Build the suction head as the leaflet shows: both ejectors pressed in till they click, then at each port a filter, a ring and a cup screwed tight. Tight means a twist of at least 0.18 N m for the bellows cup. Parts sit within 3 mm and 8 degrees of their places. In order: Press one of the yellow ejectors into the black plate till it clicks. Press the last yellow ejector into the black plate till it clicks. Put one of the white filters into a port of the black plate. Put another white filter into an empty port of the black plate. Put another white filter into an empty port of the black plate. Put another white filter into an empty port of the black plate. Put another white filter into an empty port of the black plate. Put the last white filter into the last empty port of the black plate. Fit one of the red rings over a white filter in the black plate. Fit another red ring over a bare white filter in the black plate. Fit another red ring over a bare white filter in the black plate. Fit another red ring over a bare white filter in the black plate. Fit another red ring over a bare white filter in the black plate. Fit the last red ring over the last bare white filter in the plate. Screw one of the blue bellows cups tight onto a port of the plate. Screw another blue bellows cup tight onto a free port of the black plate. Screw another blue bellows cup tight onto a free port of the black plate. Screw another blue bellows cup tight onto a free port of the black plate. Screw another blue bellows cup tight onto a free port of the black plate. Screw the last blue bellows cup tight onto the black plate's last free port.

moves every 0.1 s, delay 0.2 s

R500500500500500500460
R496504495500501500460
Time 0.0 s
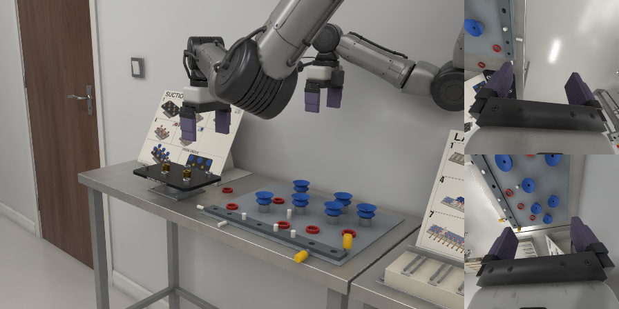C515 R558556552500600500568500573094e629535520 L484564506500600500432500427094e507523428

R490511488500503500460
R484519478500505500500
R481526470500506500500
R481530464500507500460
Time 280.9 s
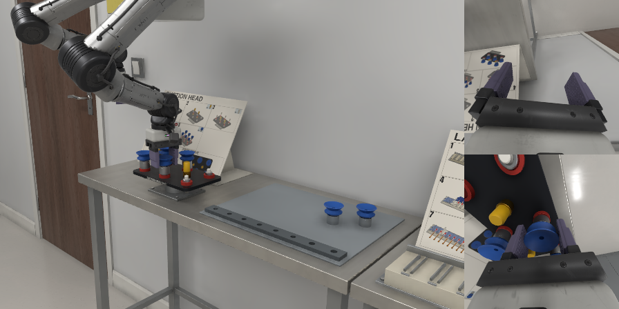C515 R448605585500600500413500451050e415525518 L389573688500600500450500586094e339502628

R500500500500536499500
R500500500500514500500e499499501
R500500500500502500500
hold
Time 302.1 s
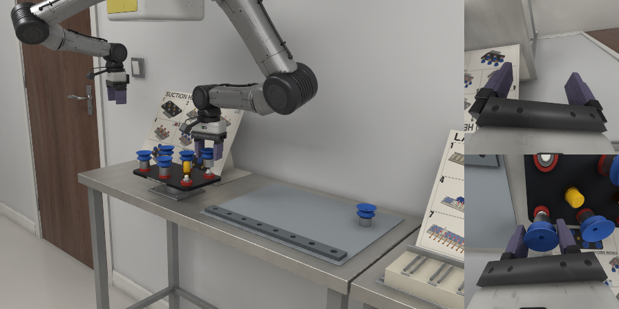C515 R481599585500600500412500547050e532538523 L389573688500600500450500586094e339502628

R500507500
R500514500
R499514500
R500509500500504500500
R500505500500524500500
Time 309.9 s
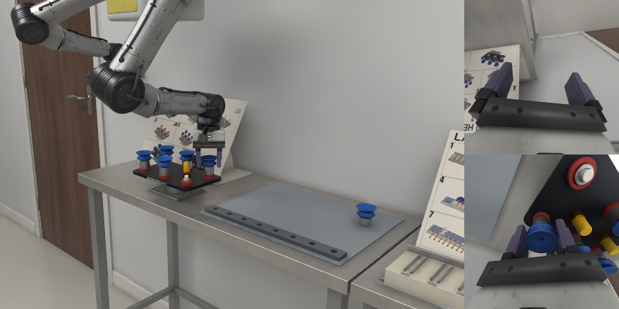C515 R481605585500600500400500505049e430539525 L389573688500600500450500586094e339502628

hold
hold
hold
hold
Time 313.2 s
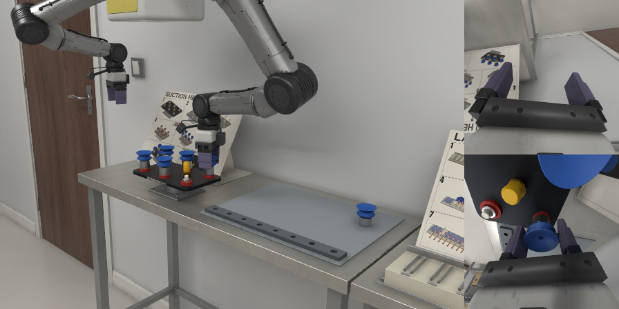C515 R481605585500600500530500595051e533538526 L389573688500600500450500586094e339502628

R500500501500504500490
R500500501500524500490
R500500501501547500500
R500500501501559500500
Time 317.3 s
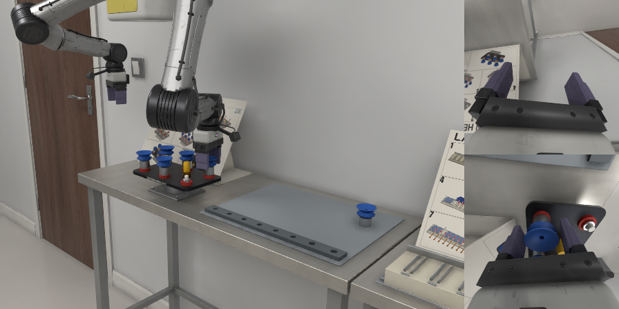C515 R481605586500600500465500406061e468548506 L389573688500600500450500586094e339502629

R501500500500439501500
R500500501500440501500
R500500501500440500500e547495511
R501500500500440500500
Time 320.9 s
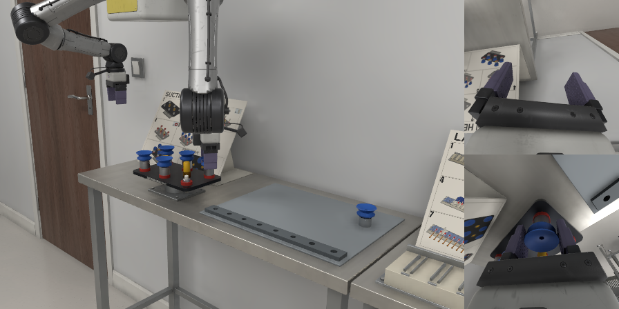C515 R481605585500600500508500400050e480549504 L389573688500600500450500586094e339502628

R499500501500555500500
R499500501500555500500e449492516
R499500501500556500500
R499500501500556500500e450487525
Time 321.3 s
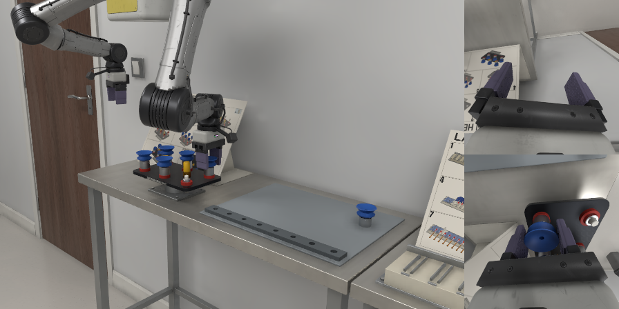C515 R481605585500600500433500425050e459547508 L389573688500600500450500586094e339502628

R499500501500554500500
R499500501500544500500e464487525
R499500501500532500500
R499500501500518500500
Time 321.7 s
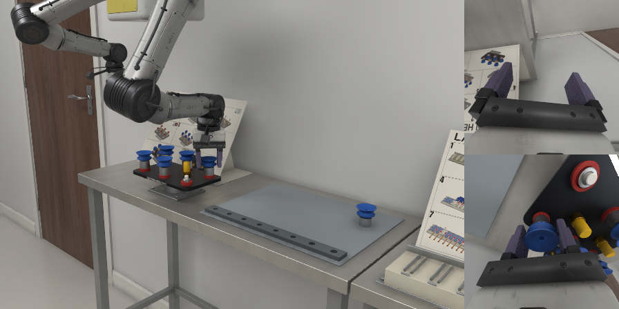C515 R481605585500600500400500496050e438542518 L389573688500600500450500586094e339502628

hold
hold
R499500500500508500500e496498504
R499500500500514500500e496498503
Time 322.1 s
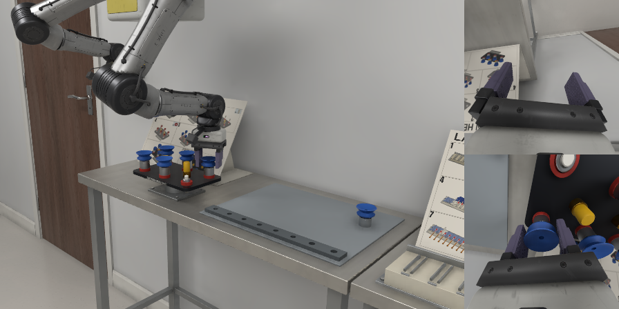C515 R481605586500600500403500525050e432539523 L389573688500600500450500586094e339502628

R499500501500511500500
hold
hold
R499500501500500500512
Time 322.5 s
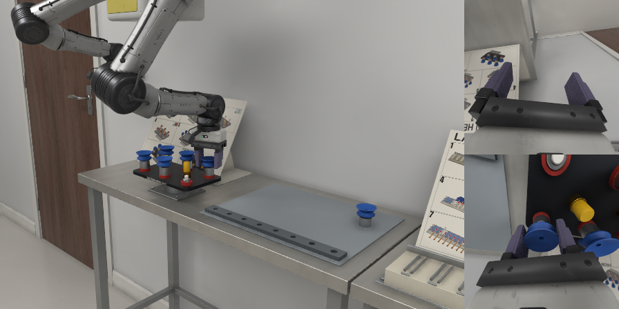C515 R481605585500600500407500537049e431539524 L389573688500600500450500586094e339502628

hold
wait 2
R500500500
hold
R501500500500497500500
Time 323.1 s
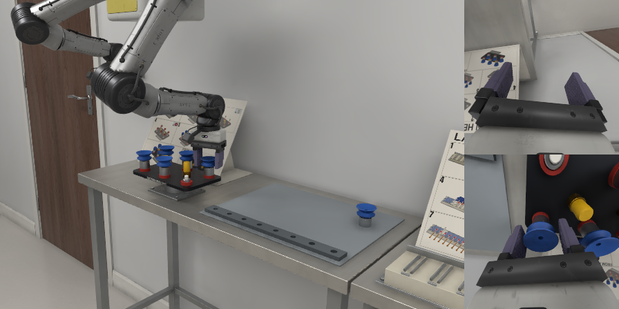C515 R481605586500600500407500538061e431539525 L389573688500600500450500586094e339502628

R500500500500482500500e502501497
R500500501500466500500
R500500500500458500500
R501500499500459500460
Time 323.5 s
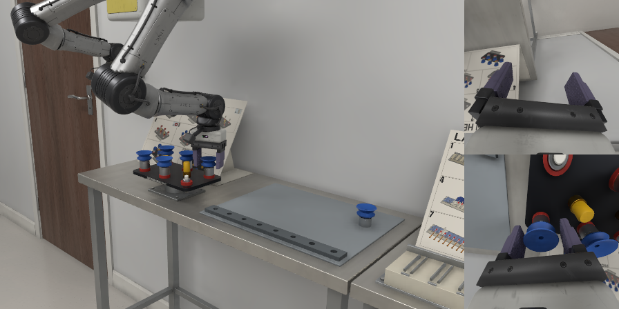C515 R481605586500600500404500528061e431539524 L389573688500600500450500586094e339502628

R500500499500474500460e523508483
R499500500500490500460
hold
R500500500501500500460
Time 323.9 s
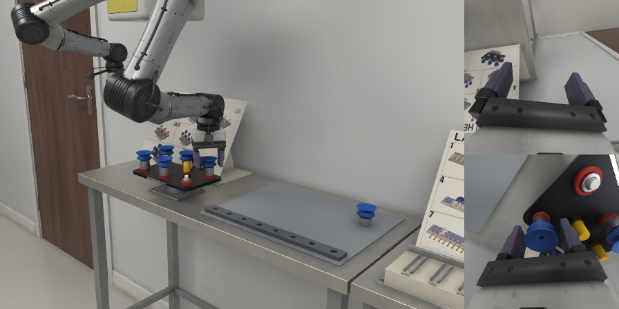C515 R481605585500600500403500475061e441543516 L389573688500600500450500586094e339502628

R499500500500500500490
R499500500500501500490
R499500500500507500490
R499500500500512500500
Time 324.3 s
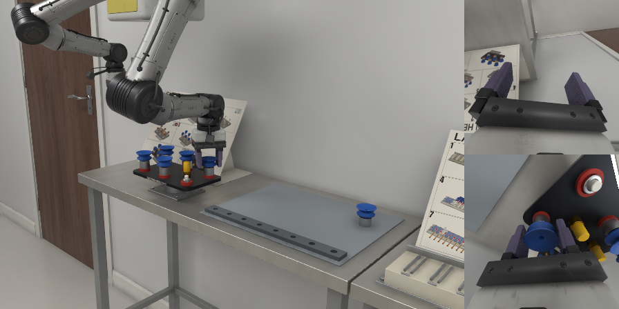C515 R481605586500600500403500474049e442543515 L389573688500600500450500586094e339502628

R499500500500510500500
hold
hold
hold
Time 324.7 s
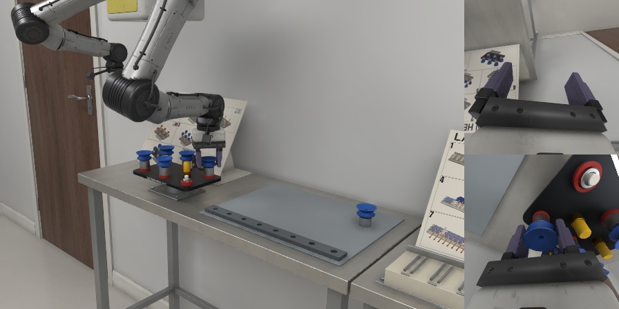C515 R481605586500600500401500483048e440543517 L389573688500600500450500586094e339502628

hold
R499500499500503500513
hold
hold
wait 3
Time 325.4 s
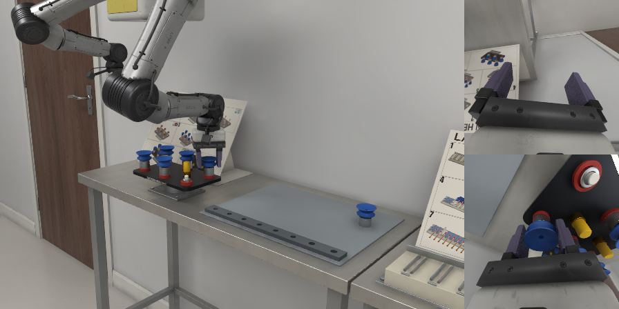C515 R481605586500600500401500484051e439542517 L389573688500600500450500586094e339502628

hold
hold
R500493500
R501480500
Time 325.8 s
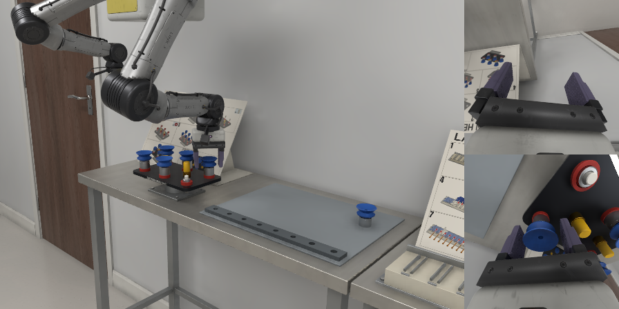C515 R481605586500600500401500486061e439542518 L389573688500600500450500586094e339502628

R507472497500496500507
R517473491500489500500e516505487
R530483484500482500500e533510480
R540495479500477500500e545511476
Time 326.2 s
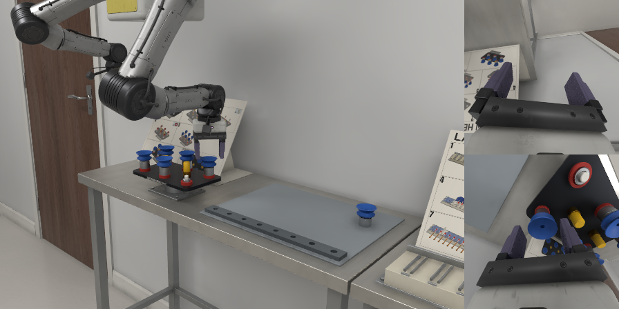C515 R483597585500600500402500482061e438542517 L389573688500600500450500586094e339502629

R545504477500473500500e552510474
R546506477500472500500e555506473
R546506477500473500500e555501473
R546506477500473500500
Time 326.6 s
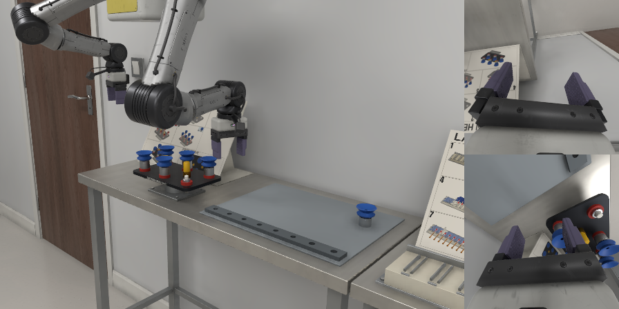C515 R499595576500600500414500449068e455546507 L389573688500600500450500586094e339502628

R545506476500473500500
R545506477500472500500
R545506477500472500500
R545506477500473500500
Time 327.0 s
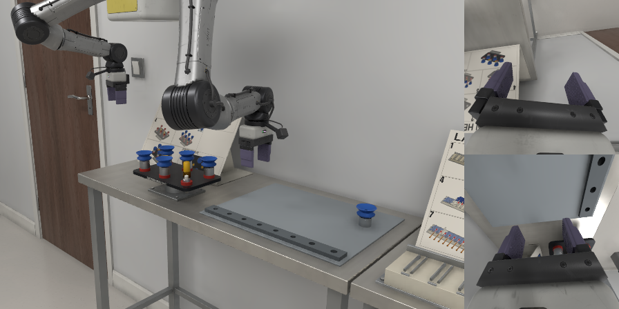C515 R518598566500600500441500419068e477545495 L389573688500600500450500586094e339502628

R545505477500473500500
R545505477500473500500
R545506477500473500500
R544506477500472500500
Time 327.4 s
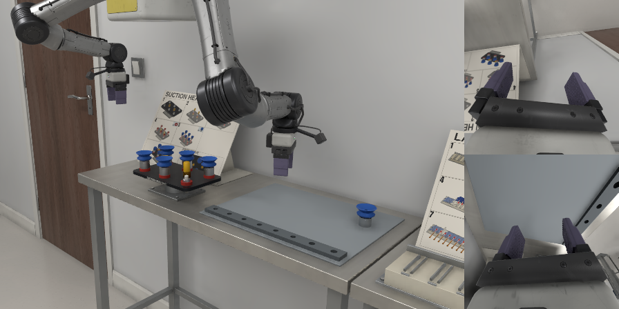C515 R537600556500600500478500403068e496538486 L389573688500600500450500586094e339502628

R544506477500472500500
R545505477500473500500
R545505477500473500500
R545505477500472500500
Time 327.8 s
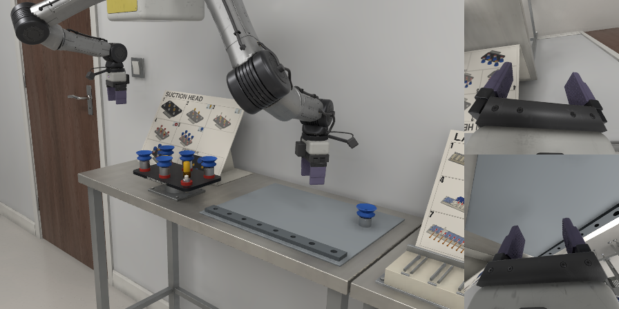C515 R555603545500600500518500402068e511530481 L389573688500600500450500586094e339502628

R544506477500472499500
R543505478500473499500
R537505480500477500500
R529503485500482500500
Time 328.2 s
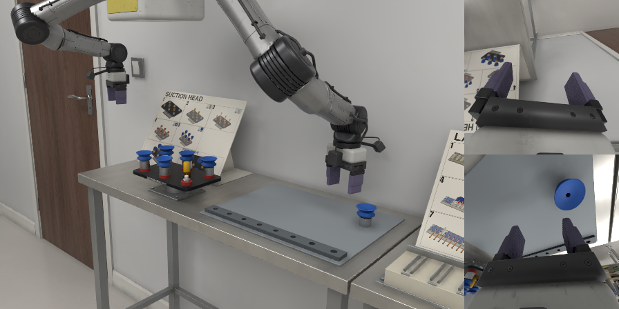C515 R574605535500600500555500416068e523524481 L389573688500600500450500586094e339502628

R519502490500488500500
R511501495500493500500
R505501498
R501501499
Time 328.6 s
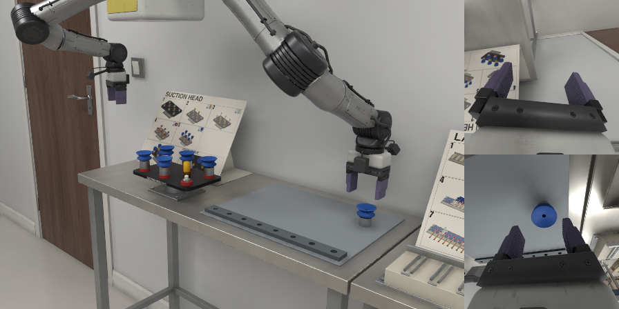C515 R585606529500600500573501432068e529521483 L389573688500600500450500586094e339502628

hold
hold
hold
R500510500
R500520500
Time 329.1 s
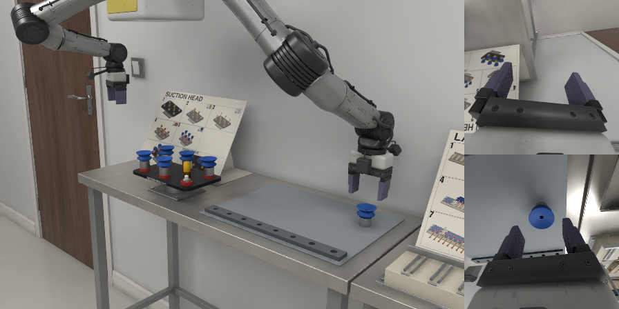C515 R586607529500600500574500433068e530521484 L389573688500600500450500586094e339502628

R499525501
R499524500
R499521499
R500516500500499499460
